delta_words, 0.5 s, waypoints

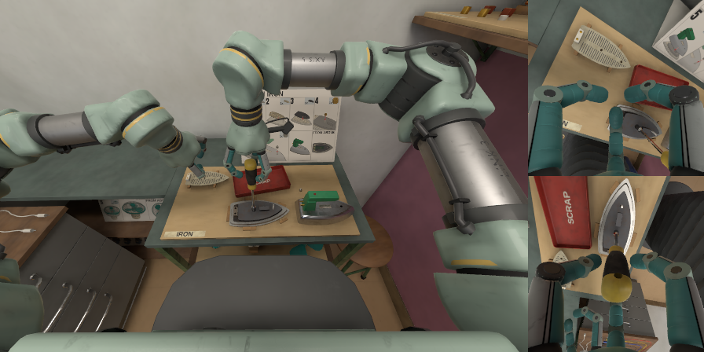R -34 332 314, 0 100 0, -25 0 -97, 42, tips 0 -29 146, 25 14 146, -25 14 147. L -199 364 380, 2 88 48, 47 -43 77, 23, tips 0 20 132, 17 -9 132, -17 -10 132. Base. Camera 559, 0 75 67, 100 0 0

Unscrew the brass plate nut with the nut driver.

R right 0 cw 63 close 13t500509500i496498500m505497500 L right 0 open 1t500500500i501500500m500500500 B500500500
